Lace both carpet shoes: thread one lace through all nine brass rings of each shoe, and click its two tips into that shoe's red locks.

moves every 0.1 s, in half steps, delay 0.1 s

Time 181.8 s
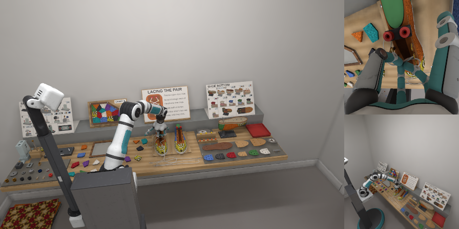C532 R465774608484598514545520413002t500490633i601467638m507509633r496503634l399467638e438663518

R503502500502506493500
R500500500502508490500
R500500500502510490500
R501500502502510490500
R501500502502510490500
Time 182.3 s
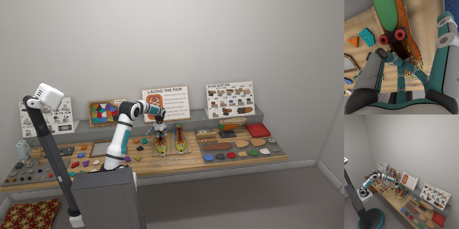C532 R466775609491598516540518410002t500490633i601467638m507509633r496503634l399467638e437662518

R498502501502510490500
R500502500502508490500
R501500502502508490500
R503500500501510492500
R502500499501510492500
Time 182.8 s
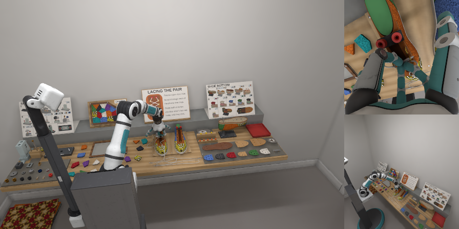C532 R466776610501598518534517407002t500490633i601467638m507509633r496503634l399467638e434661517

R502500499501510492500
R501500502501510492500
R501500502501510492500
R503500500500508490500
R503500500500508490500
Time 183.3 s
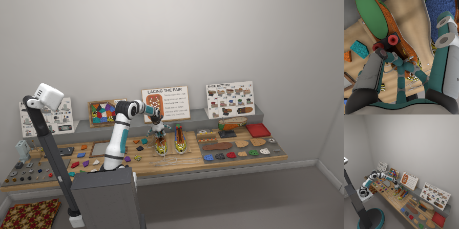C532 R467776610511598518526515405002t500491633i601467638m507509633r496503634l399467638e432660518

R503500500500510490500
R502500499501510492500
R504500499501510492500
R504500499500508490500
R504500499500508490500
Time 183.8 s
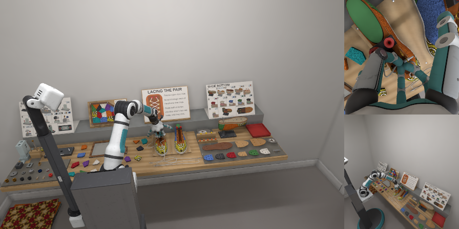C532 R468777611520596517519513403002t500491633i601467638m507509633r496503634l399467638e430661518

hold
hold
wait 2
R502498499
Rt500501499i504499498m499499499r501501499l497499498
Rt500497499i508497494m501501499r498505498l492497494
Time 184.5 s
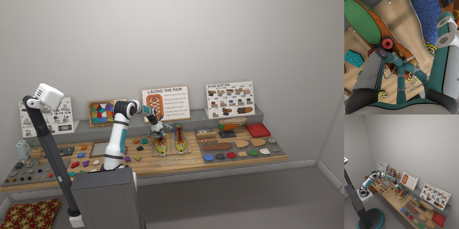C532 R469777611524596516516512402002t500491633i601467638m507510633r496503634l399467638e429661519

Rt500495500i510496492m502502500r495509500l491497493
Ri508497493r496508499l491497493
hold
R500496497r499502499
R500488497500500503500
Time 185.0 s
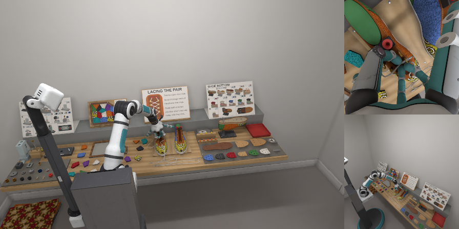C532 R469777611524596516516512402012t500486633i612463630m508511632r491512633l387463629e429661519

R502478496499498506500
R502476493503494513500
R502480490505490522500
R504484486507484530500
R507486486511478538500
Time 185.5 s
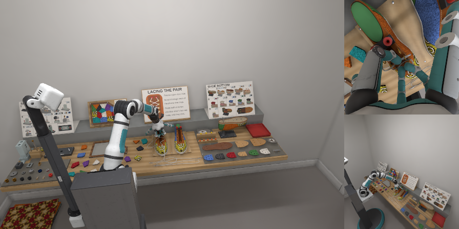C532 R469772610512598519520516403013t500485633i612464630m508511633r491512632l387463629e433659515

R510488490513476541500
R511490491513476538500
R509494495511480529500
R507498496511486522500
R509498498511488519500
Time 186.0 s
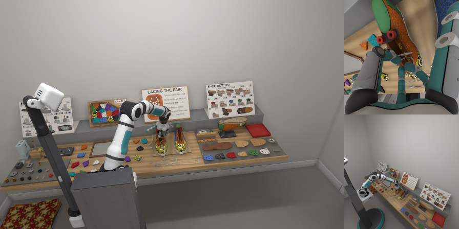C532 R470770608477593528531534411013t500485633i612464630m508511633r491512632l387463629e442661514

R510500497509486521500
R516502497513478525500
R520502499518472532500
R524502501520472533500
R521504503519476529500
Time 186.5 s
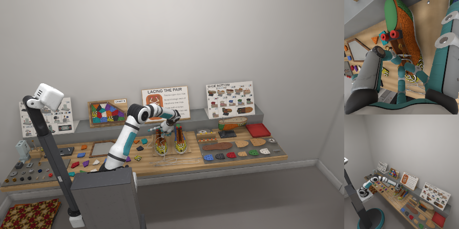C532 R473770608454583532536550421013t500485633i612464630m508511633r491512632l387463629e451668516

R515506503514484520500
R510506500509490511500
R504502499505494506500
hold
hold
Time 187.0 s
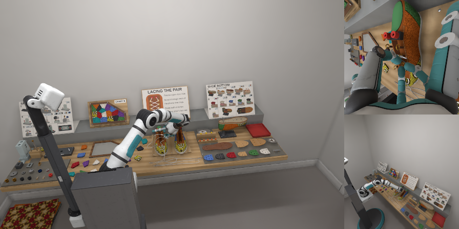C532 R477772609436570532538564433013t500485633i612464630m508511633r491512632l387463629e460678520

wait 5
R496498498
hold
hold
hold
R498506507
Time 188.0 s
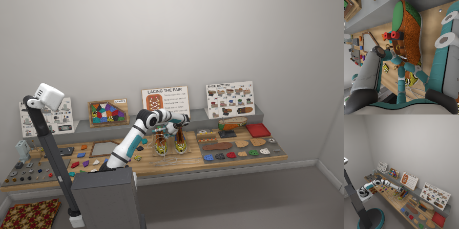C532 R476772609437570532537564433013t500485633i612464630m508511633r491512632l387463629e460678520

R496514514
R490520513
R488522507
R488518502
R490510500
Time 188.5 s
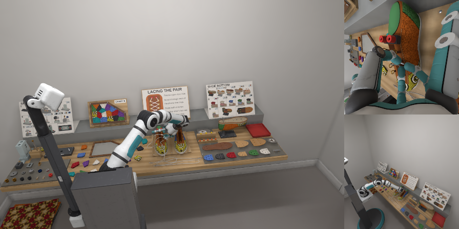C532 R475777612437570532538564433013t500485633i612464630m508511633r491512632l387463629e460682523

R494504499
hold
hold
Rt500502500m499499500r501499500
Rt500505500m497496500r503496500
Rt500505500
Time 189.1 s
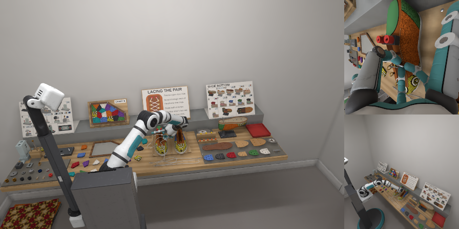C532 R474778612437570532537564433012t500487633i612464630m508511633r492512632l387463629e460682523

Rt500505500m497496500r503496500
Rt500505500m496495500r503496500
Rt500505500m496495501r504496500
Rt500502498m498498498r502498498
Rt500505496i499500500m496496495r503496496l502501502
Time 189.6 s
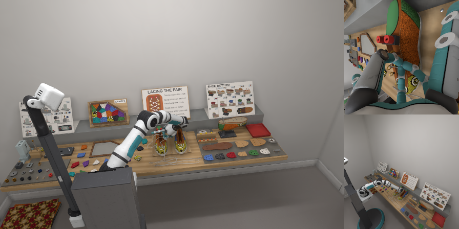C532 R474778612437570532537564433001t500492634i612464630m505506635r494508634l387463629e460682523

Rt500508494i496501503m495494493r505494494l505502505
R499498498i494502506l506502505
Ri495502505l506502505
Ri496502503l506502505
Ri496501503l506502505
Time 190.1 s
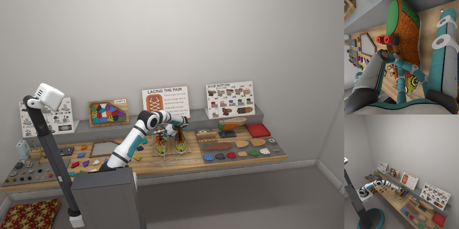C532 R474778612437570532537564433000t500493633i604466637m505506634r494507633l394466635e460682523

Ri497501502l506502505
hold
hold
Ri503499498
Rt500503496i507498495m497497496r503496496l497499498
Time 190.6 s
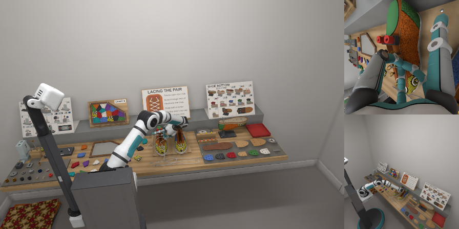C532 R474778612437570532537564433000t500493633i597468642m505506634r494507633l400468640e460682523

Rt500497498m501502498r500501498l495498496
Rt500493499i509497492m503506499r498504499l490496491
Rt500493500m503506499r497504500
Rt500494501i507498494l491497493
Rt500498500m501502500
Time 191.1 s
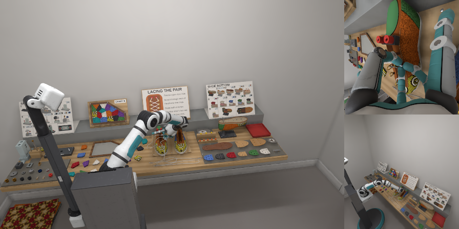C532 R474778612437570532537564433011t500486632i604466637m508511632r492511632l395465636e460682523

Rl494498494
Rt500501500i504499497
R504498499501502502500
R510496500i504499497
R510488500i504498496
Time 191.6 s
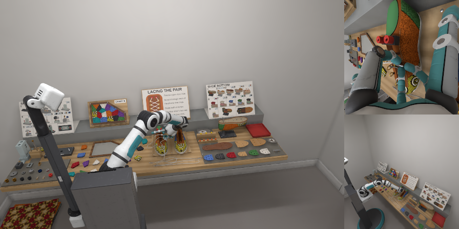C532 R475778613436570533536565433013t500486632i609465633m508512632r491512633l388463629e460683523

R507480496
R504478489i504499496
R502480480
R501484476
R502488477
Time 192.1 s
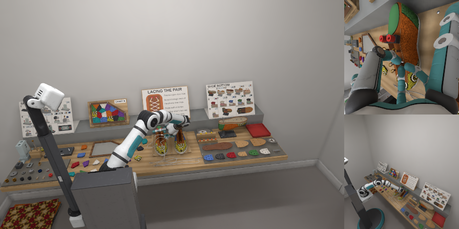C532 R477774610436570533536565433013t500486632i610464632m508512632r491512633l387463629e460679520

R500494484
hold
hold
hold
hold
R496502508502498499500
